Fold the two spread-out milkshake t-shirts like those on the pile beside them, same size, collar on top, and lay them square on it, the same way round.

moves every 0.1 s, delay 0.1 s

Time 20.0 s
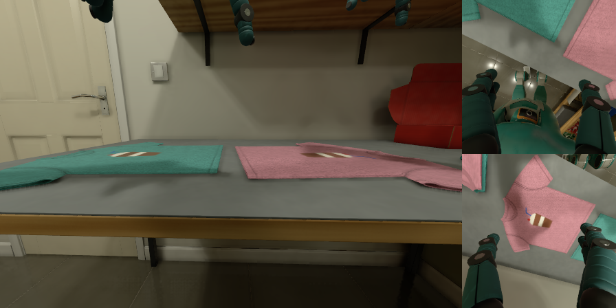C511 R571446336500600499407500462126t500425646i512574647m488574647e605415276 L485471298500600500592500539126t500575645i512426647m488426647e416424272 E477512

hold
R500498500 L500498500
R500493499e498490496 L500493500e500500502
R500487499e497481493 L500486499e501496503
R500481499501500500500e496474492 L500481499501500500500e501490502
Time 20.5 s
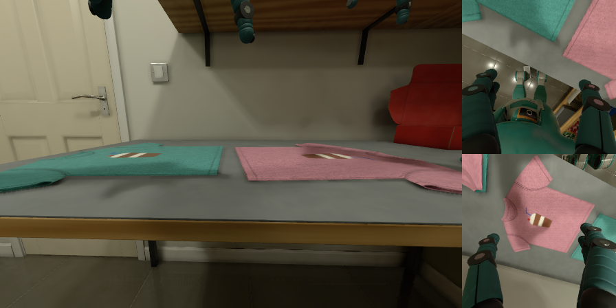C511 R571445336500600499407500462126t500425646i512574647m488574647e604416276 L485470298500600500592500539126t500575645i512426647m488426647e416426272 E477512

R500476499e495472493 L501477500e502486500
R501471499e492470493 L501472500e504482499
R500474500e494472494 L500474500e503481498
R500476500e496473495 L499476499e502481497
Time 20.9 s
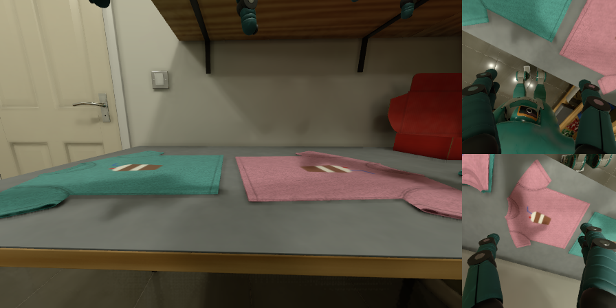C511 R572443335500600500407500462126t500425646i512574647m488574647e602412272 L486468296500600501592499539126t500575645i512426647m488426647e418429271 E477512

R500477499501500501500e497473494 L500477499501500501500e502480497
R500479499e498474494 L501479499e503479496
R501479499e498474495 L501480499e502479495
R500478500e497472495 L500478500e502478494
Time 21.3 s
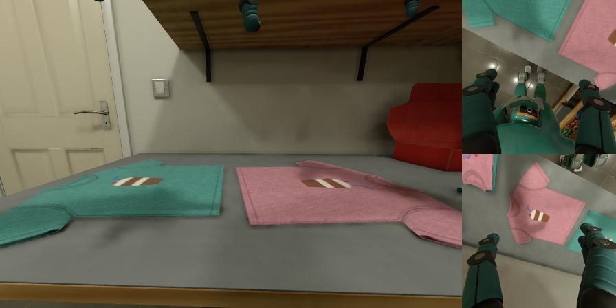C511 R573443333499600501407500462126t500425646i512574647m488574647e601411268 L486469295499600502592500539126t500575645i512426647m488426647e419430269 E477512

R500476499e495470494 L500476500e503477493
R500477499501500500500e495470493 L500477500e503477492
R500478499e495471493 L501479499e503477491
R500479499e494471494 L501480499501500500500e503478489
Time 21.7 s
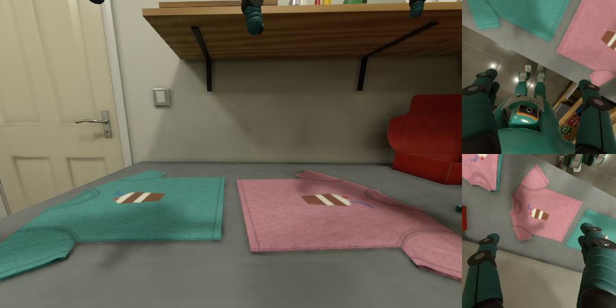C511 R573445331499600502407500462126t500425646i512574647m488574647e600410264 L487471293499600502592500539126t500575645i512426647m488426647e421432264 E477512

R500480500e492471494 L500480500e504478488
R499482501e492473496 L500482501e505480487
R498486502499500500500e494478500 L500486501499500499500e507483486
R499492504e495484503 L499491502498500499500e507487485
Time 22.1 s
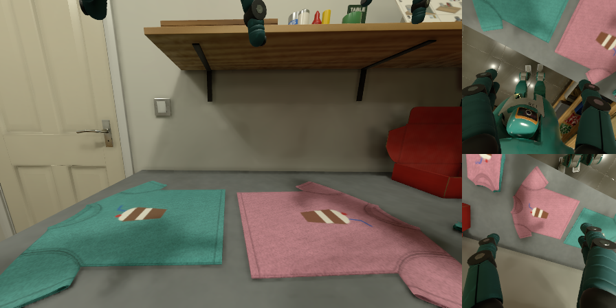C511 R574449330499600501407500462126t500425646i512574647m488574647e597411261 L488475292499600503592500539126t500575645i512426647m488426647e424435258 E477512

R499499505499500499500e496493505 L499498503e505495492
R499505504498500499500 L499504503499500499500
R499505503
L500497501500500500500
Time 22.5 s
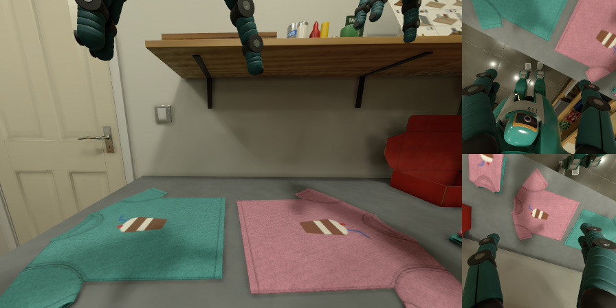C511 R573456332501600499407500463126t500425646i512574647m488574647e594413263 L487481293501600500592499539126t500575645i512426647m488426647e425440255 E477512

R501496498
hold
L500499499 E493499
E471496
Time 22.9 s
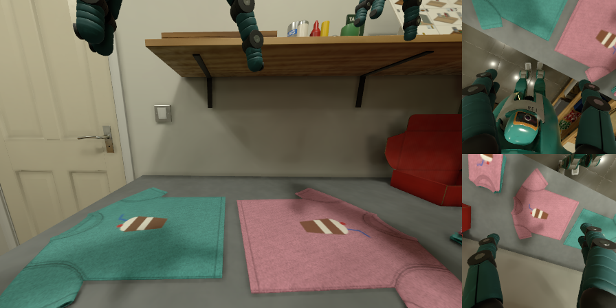C511 R573455332500600499407500462126t500425646i512574647m488574647e594413263 L487480293501600500592499539126t500575645i512426647m488426647e425439255 E477512

E442492
E420490
E418490
E439492
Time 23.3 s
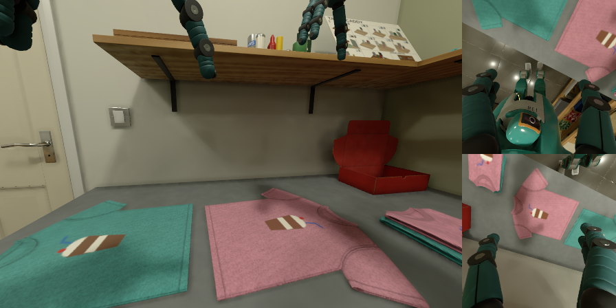C510 R546455347501600499419500442126t500425646i512574647m488574647e583414285 L472481289501600500580499559126t500575645i512426647m488426647e421440237 E464510

hold
hold
hold
hold
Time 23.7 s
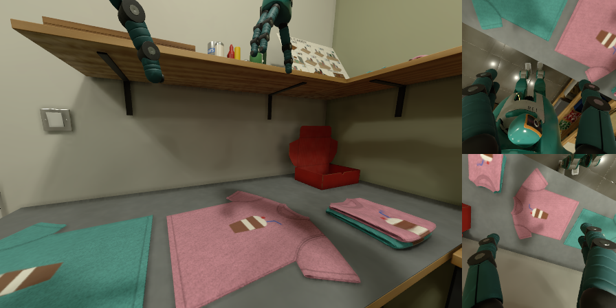C508 R526456353501600499429500429126t500425646i512574647m488574647e573414298 L462482284501600500570499571126t500575645i512426647m488426647e420440224 E454509

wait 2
L498500499500498500500t500498500i500502500m500502500
L495501499500497500500t500490500i500510500m500510500
L492503498500495500500t500488500i500512500m500512500
L489505498500493500500t500489500i500511500m500511500
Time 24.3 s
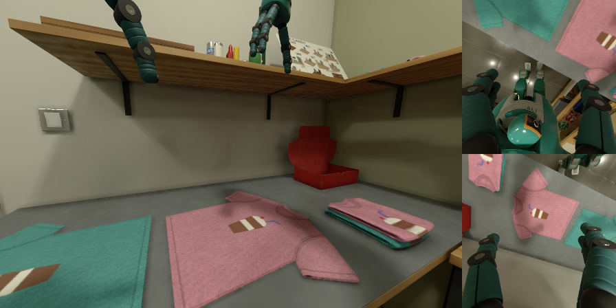C508 R526456353501600499429500429126t500425646i512574647m488574647e573414298 L461482283501600500568499573126t500572646i512429647m488429647e420440223 E454509

L486506497500492500500t500492500i500511500m500511500
L484506496500491501500t500494500i500511500m500511500
L482507496500489501500t500494500i500511500m500511500
L480508496500487500500t500494500i500511500m500511500
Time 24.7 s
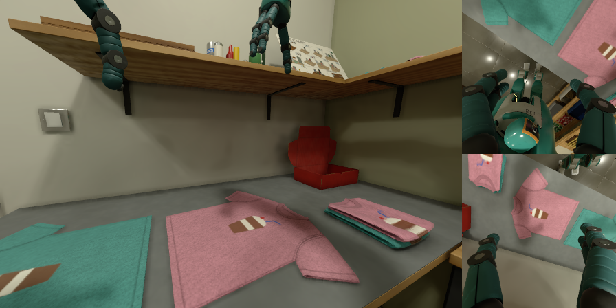C508 R526456353501600499429500429126t500425646i512574647m488574647e573414298 L455484282500600500559500581098t500559646i512444647m488444647e416442220 E454509

L478509496500486500500t500493500i500511500m500511500
L477510495500486500500t500493500i500511500m500511500
L477510495500486500500t500492500i500504500m500504500
L477510495500486500500t500491500i500505500m500505500
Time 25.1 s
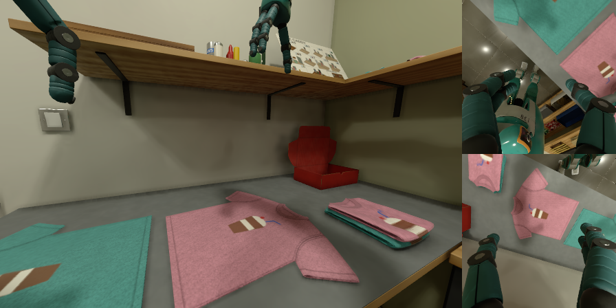C508 R526456353501600499429500429126t500425646i512574647m488574647e573414298 L446488280500600500542500591078t500552646i512457647m488457647e411444216 E454509

L477509496500486500500t500491500i500504500m500504500
L477509496500486500500t500491500
L477510495500486500500t500496499i500507499m500507499
L476510495500486500500i500501500m500501500
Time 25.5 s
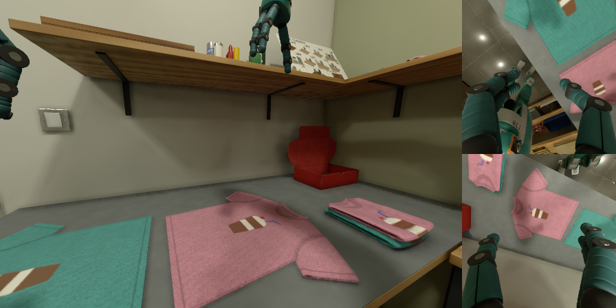C508 R526456353501600499429500429126t500425646i512574647m488574647e573414298 L436493278500600500522500598063t500542646i512462647m488462647e407446211 E454509

L477509495500486501500t500495499i500504499m500504499
L477509496500486501500t500498500i500498500m500498500
L477509496500486500500
L477510496500486500500
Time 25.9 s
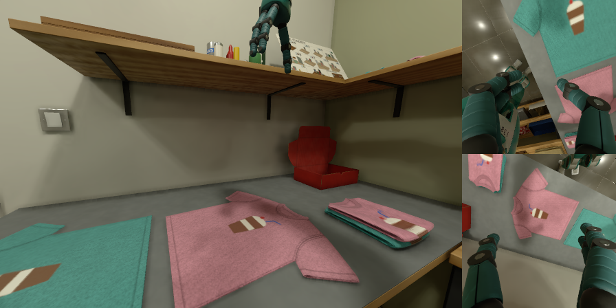C508 R526456353501600499429500429126t500425646i512574647m488574647e573414298 L426497276500600500500500600055t500537645i512465646m488465646e403448206 E454509

L477510495500486500500
L477510495500486500500
L477510495500486500500
L477510495500486500500
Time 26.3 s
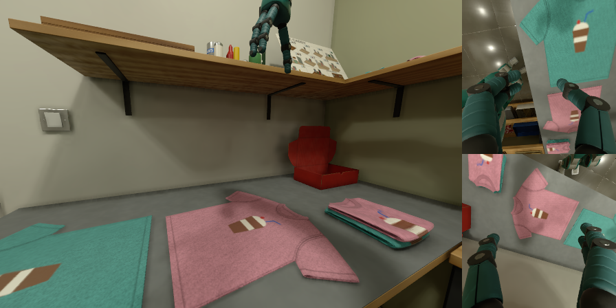C508 R526456353501600499429500429126t500425646i512574647m488574647e573414298 L416501274500600500479500598057t500538645i512463646m488463646e400451202 E454509

L477509496500486500500
L476509496500486501500
L477510495500486501500
L478510495500486500500
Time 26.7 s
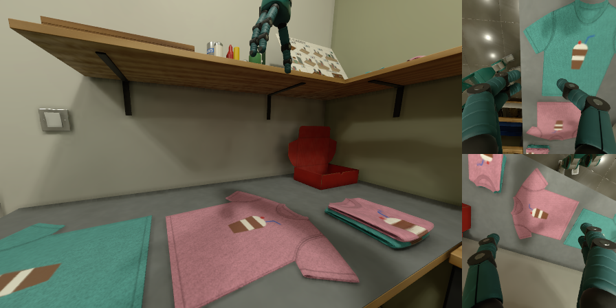C508 R526456353501600499429500429126t500425646i512574647m488574647e573414298 L405505272500600500459500591058t500538645i512463646m488463646e398453198 E454509

L478510496500487500500
L478509496500487500500
L480508496500488500500
L483507497500490500500
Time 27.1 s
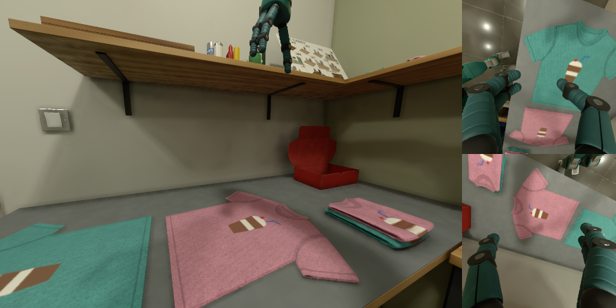C508 R526456353501600499429500429126t500425646i512574647m488574647e573414298 L396510270500600500442500581058t500538645i512463646m488463646e397455196 E454509

L486506498500492500500
L489505498500493500500
L491504498500494501500
L493503498500496501500
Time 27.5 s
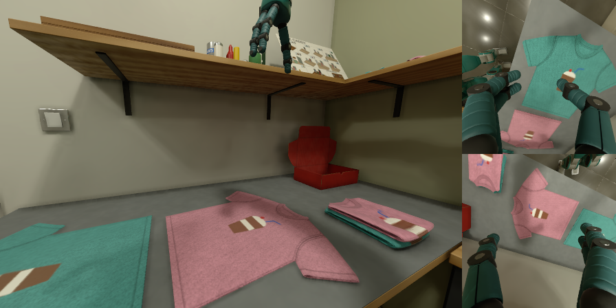C508 R526456353501600499429500429126t500425646i512574647m488574647e573414298 L389512269500600500431500573058t500538645i512463646m488463646e396457195 E454509

hold
hold
hold
hold
R501499500500499500500
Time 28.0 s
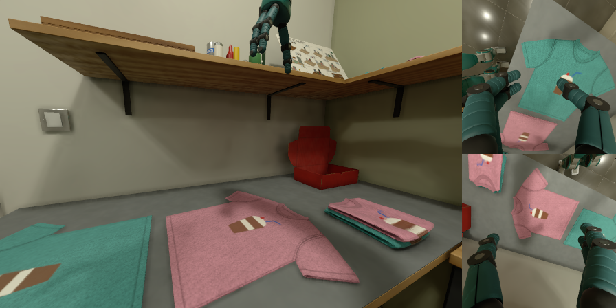C508 R526456353501600499429500429126t500425646i512574647m488574647e573414298 L388513269499600500429500570058t500538645i512463646m488463646e396457195 E454509

R504498500500499501500
R507497501500498502500
R510497501500497502500
R512497500501497503500e512500498
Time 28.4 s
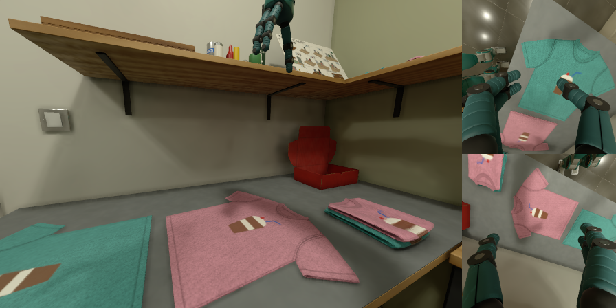C508 R528455353499600499431499427126t500425646i512574647m488574647e575415298 L388513269499600500429500570058t500538645i512463646m488463646e396457195 E454509

R513497500501496503500e515501496
R515496500500495504500e516503498
R517498501500494505500e518505499
R518498500500493505500e521507498
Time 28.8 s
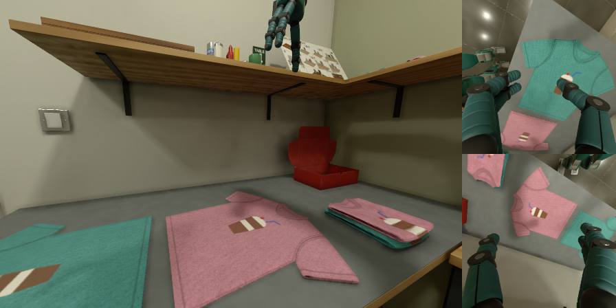C508 R534454353493600500436495423126t500425646i512574647m488574647e581416297 L388513269499600500429500570058t500538645i512463646m488463646e396457195 E454509

R519500500500492505500e522509499
R519501500500491506500e522510500
R518504499500489507500e523513501
R516505499500488507500e523515502
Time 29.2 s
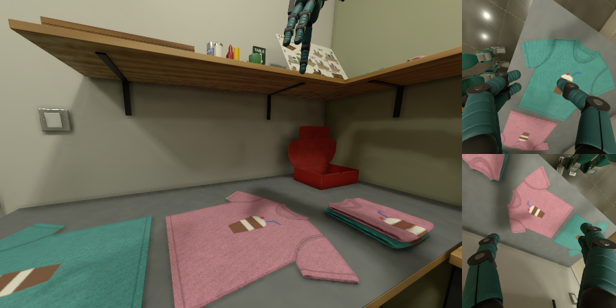C508 R541454353484599498447490416126t500425646i512574647m488574647e590419296 L388513269499600500429500570058t500538645i512463646m488463646e396457195 E454509

R513508499499486507500e521517504
R510511498499484508500e520519506
R506515497499482509500e519522508
R500517495498480510500
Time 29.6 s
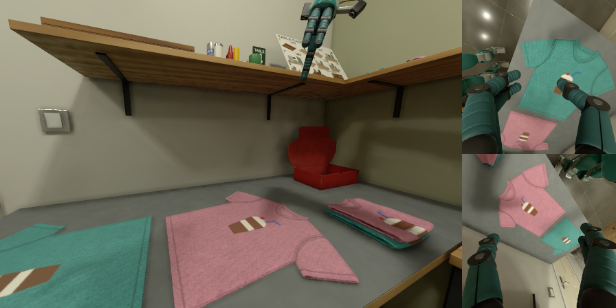C508 R546458352473596493469484406126t500425646i512574647m488574647e600427298 L388514269499600500429500570058t500538645i512463646m488463646e396457195 E454509

R495519492498477510500
R489521490498475511500e508526515
R483520488498473512500e504527518
R477519486499471512500e499526520
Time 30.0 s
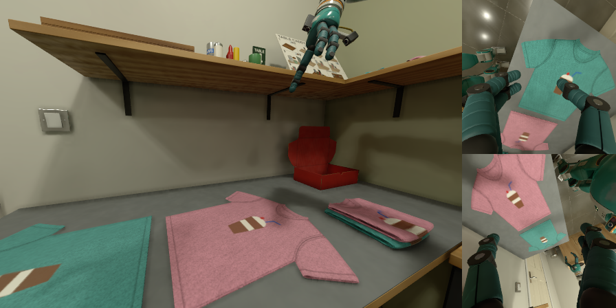C508 R542466348463590478507479402126t500425646i512574647m488574647e606438303 L388514269499600500429500570058t500538645i512463646m488463646e396457195 E454509

R474516484500470512500e494524521
R469516483500469512500
R464515485500471512500e483523525
R457515491501477511500e476518526
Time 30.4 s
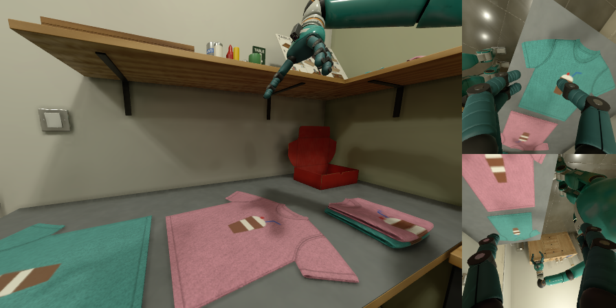C508 R530473340461583460552485416126t500425646i512574647m488574647e603449313 L388513269499600500429500570058t500538645i512463646m488463646e396457195 E454509

R447517500502485508500e468516527
R438520506503491505500e458515529
R433520507504495503500e452512527
R433519504505497501500e451507521
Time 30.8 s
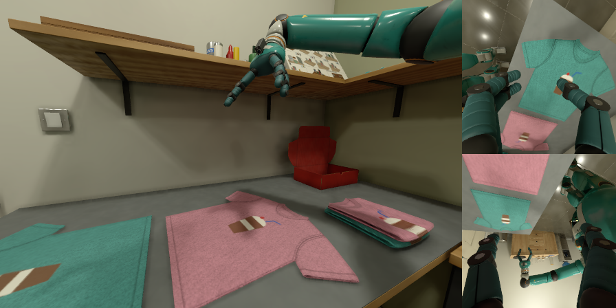C508 R506481340462580454571494429126t500425646i512574647m488574647e589456325 L388513269499600500429499570058t500538645i512463646m488463646e396457194 E454509

R436522501506499498500e451503516
R441524498507499495500e451499511
R448529497507500491500e449499508
R455531496507501489500e452497504
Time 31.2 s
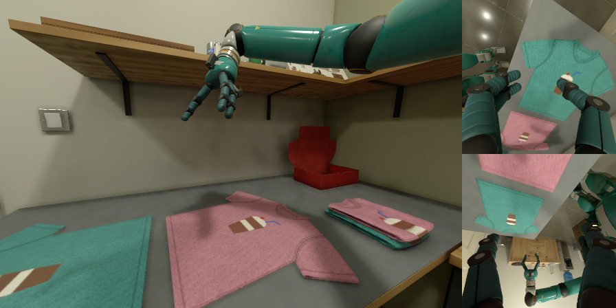C508 R479491340468586460573496432126t500425646i512574647m488574647e567458332 L388513269499600500429500570058t500538645i512463646m488463646e396457195 E454509

R461531496508501489500e456495500
R466528496510501490500e458494497
R470524496511501490500e462493494
R474521497511500491500e464493493
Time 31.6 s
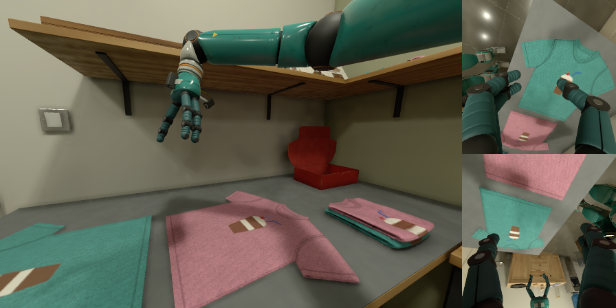C508 R464504339483595472572493430126t500425646i512574647m488574647e547456333 L388513269499600500429499570058t500538645i512463646m488463646e396457194 E454509

R478518498511500492500e468494492
R480513499511500494500e472493491
R483509499510500495500e476493491
R487509499509500495500e479495492
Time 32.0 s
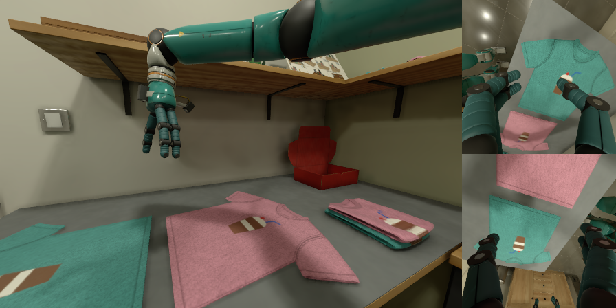C508 R454511338494599488571496430126t500425646i512574647m488574647e533453329 L388513269499600500429499570058t500538645i512463646m488463646e396457194 E454509

R489506500508500496500e483495493
R491504501506499497500e487495494
R494503500504499498500e491497496
R497501500503500499500e495499497
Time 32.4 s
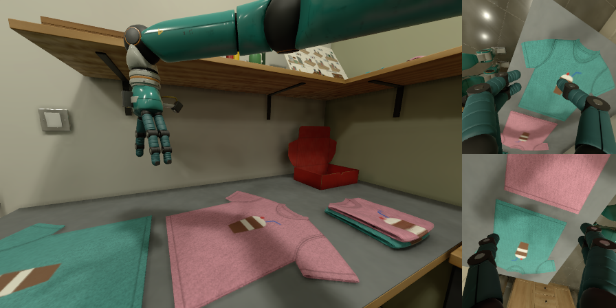C508 R450514339500600498572499430126t500425646i512574647m488574647e525451326 L388513269499600500429500570058t500538645i512463646m488463646e396457195 E454509

R498499500e499499498
hold
hold
hold
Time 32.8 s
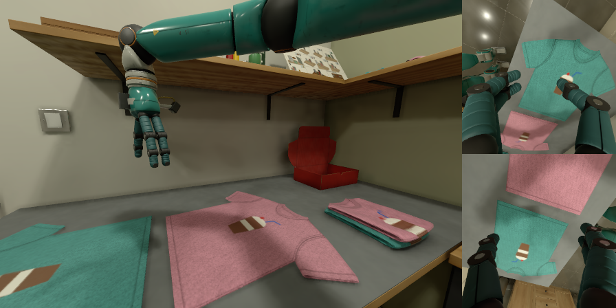C508 R449514339500600500571500430126t500425646i512574647m488574647e523451326 L388514269499600500429500570058t500538645i512463646m488463646e396457195 E454509

hold
hold
R500503500 L500503500
R500514501499500499500e498515508 L499514501499500498500e493513502
R499526501498500498500e498530518 L499525501e485528503
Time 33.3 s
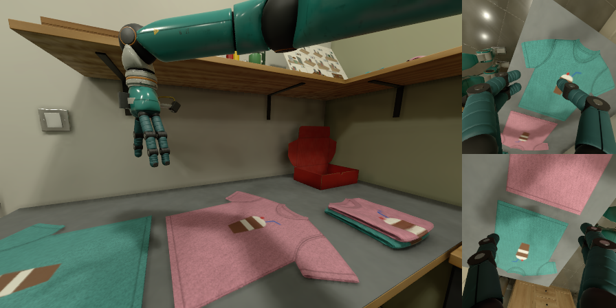C508 R449514339500600500571500430126t500425646i512574647m488574647e523451326 L388514269499600500429499570058t500538645i512463646m488463646e396457195 E454509

R500534501498500498500e499539524 L499533500498499498500e479539502
R500526501e503536522 L499526501e481537500
R501517500e504532518 L500517500501500501500e485532499
R501513499501500501500e503531514 L501514499e487530499
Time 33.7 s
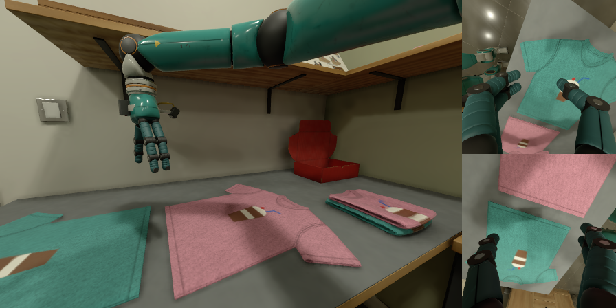C508 R449517339503600498571497430126t500425646i512574647m488574647e523455334 L387516269502600498428503570058t500538645i512463646m488463646e389461196 E454509

R501513499501500501500e502532513 L501513499501500501500e489531500
R500510500501500501500e501531511 L500510500501500501500e491530500
R500502500501500501500e500525508 L500503500501500502500e493523501
R500496500501500501500e500513504 L500496500e497511500
